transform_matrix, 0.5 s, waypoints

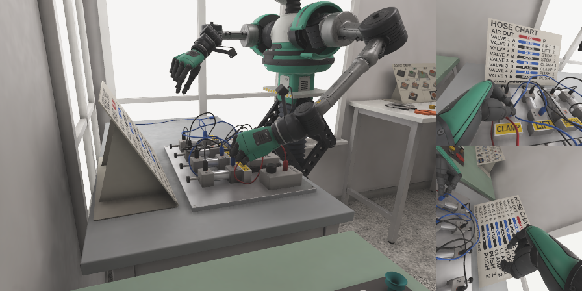R 524 215 237, 37 -5 -93, 60 77 19, 14, tips 15 26 125, 15 68 125, 6 43 74, -10 40 66, -22 39 59. L 426 459 92, 15 -72 -67, -98 -17 -4, 0, tips 16 -41 126, 17 -54 126, 7 -45 63, -10 -41 57, -22 -42 51. Base. Camera 698 1172 365, -28 -91 -31, -95 30 0
right matrix: -0.708 0.604 0.366 0.524 0.633 0.772 -0.052 0.215 -0.314 0.195 -0.929 0.237; gripper: 0.014; thumb: 0.015 0.026 0.125; index: 0.015 0.068 0.125; middle: 0.006 0.043 0.074; ring: -0.010 0.040 0.066; little: -0.022 0.039 0.059
left matrix: 0.091 -0.984 0.153 0.426 -0.668 -0.175 -0.723 0.459 0.739 -0.037 -0.673 0.092; gripper: 0.000; thumb: 0.016 -0.041 0.126; index: 0.017 -0.054 0.126; middle: 0.007 -0.045 0.063; ring: -0.010 -0.041 0.057; little: -0.022 -0.042 0.051
base: 0.000 0.000 0.000

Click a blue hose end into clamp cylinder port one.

right matrix: -0.708 0.605 0.364 0.526 0.632 0.773 -0.053 0.217 -0.313 0.192 -0.930 0.236; little: -0.021 0.039 0.059
left matrix: 0.097 -0.985 0.146 0.423 -0.673 -0.173 -0.719 0.459 0.733 -0.028 -0.680 0.075; thumb: 0.016 -0.057 0.121; index: 0.018 -0.040 0.121; middle: 0.007 -0.044 0.066; ring: -0.010 -0.042 0.059; little: -0.021 -0.041 0.054
